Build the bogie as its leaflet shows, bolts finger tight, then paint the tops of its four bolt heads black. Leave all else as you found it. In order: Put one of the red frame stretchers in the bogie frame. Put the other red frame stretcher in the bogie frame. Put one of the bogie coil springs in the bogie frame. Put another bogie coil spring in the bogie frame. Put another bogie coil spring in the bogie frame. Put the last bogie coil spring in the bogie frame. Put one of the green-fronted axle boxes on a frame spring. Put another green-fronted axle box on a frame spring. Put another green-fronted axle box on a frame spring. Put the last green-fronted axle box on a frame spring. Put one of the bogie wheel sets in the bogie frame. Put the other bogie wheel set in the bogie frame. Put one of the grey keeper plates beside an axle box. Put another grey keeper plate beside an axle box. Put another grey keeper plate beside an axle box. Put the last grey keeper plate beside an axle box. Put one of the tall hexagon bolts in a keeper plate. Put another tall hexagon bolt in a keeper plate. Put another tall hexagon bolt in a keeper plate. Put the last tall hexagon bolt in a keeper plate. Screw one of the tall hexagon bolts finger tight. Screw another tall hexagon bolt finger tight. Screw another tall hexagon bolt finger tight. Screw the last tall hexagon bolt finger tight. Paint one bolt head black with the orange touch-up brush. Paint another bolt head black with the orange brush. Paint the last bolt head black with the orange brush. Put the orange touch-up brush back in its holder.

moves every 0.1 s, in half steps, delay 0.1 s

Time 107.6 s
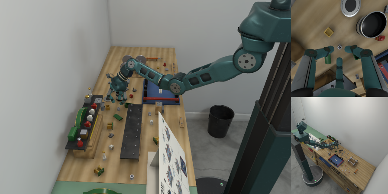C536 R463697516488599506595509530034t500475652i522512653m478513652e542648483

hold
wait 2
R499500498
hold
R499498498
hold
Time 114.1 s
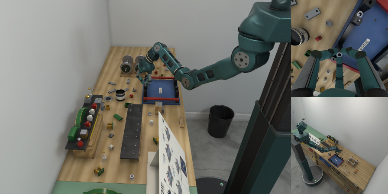C536 R502689553496600506600504495012t500486652i511506653m486508652e560651498

Ri496498498m504497498
R499502498
R499510498
R500516500i496498498
R500516500
R500512500i497499498m503498498
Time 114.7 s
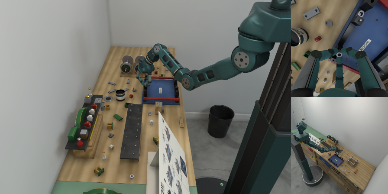C536 R502692553496600506600504495012t500486652i511506652m486508652e560652498

R500506500498500501500t500501500i499500500m501499500
Rt500499500i501500500m499500500
Rt500498500i501501500m499501500
Rt500498500i502501500m498501500
Rt500497500i502501500m498501500
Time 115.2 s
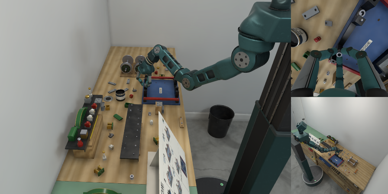C536 R502693553496600505600504495015t500484652i512507653m485509652e560652498

Rt500494500i506504500m495503500
Rt500489500i511506500m491505500
Rt500489500i512507500m491505500
Ri508505500
hold
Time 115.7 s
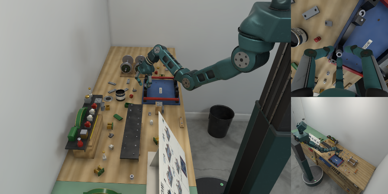C536 R502692553496600505600504495038t500472652i523513652m476514652e560652498

hold
R502500499499500498500
R510500497493498495500
R519498497491498492500
R517498499492500494500
R507498499
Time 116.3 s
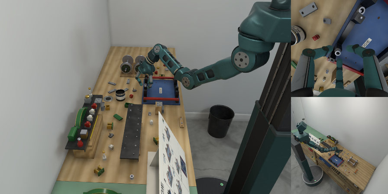C536 R505692553499600501600501495042t500471652i526515652m474515652e560651500

hold
Rt500502500i498499500m502499500
Rt500504500i496498500m504498500
Rt500504500i496498500
Rt500504500i496497500m504498500
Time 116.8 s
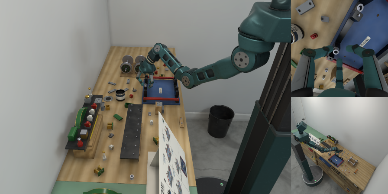C536 R505692552500600500600500495039t500473652i524514652m476514652e560650500

Rt500504500i496497500m504498500
Rt500504500i496497500m504498500
Rt500499500i496497500m504498500
Ri496497500m504497500
Ri495497500m504497500
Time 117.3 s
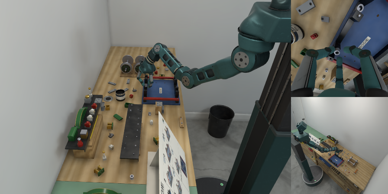C536 R505692552500600500600500495027t500476652i517510653m482510652e560650500

Ri495497500m504497500
Ri495497500m505497500
Ri495497500m505497500
Ri495497500m505497500
Ri495497500m505497500
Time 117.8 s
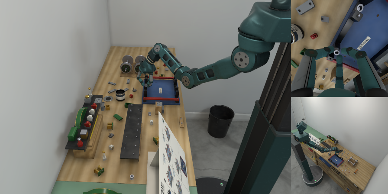C536 R505692553500600500600500495017t500475652i510506653m489507653e560650500

Ri495497500m505497500
Ri495497499m505497499
Rt500502500i496498498m503498498
Rt500504499i495497497m505497497
Rt500505499
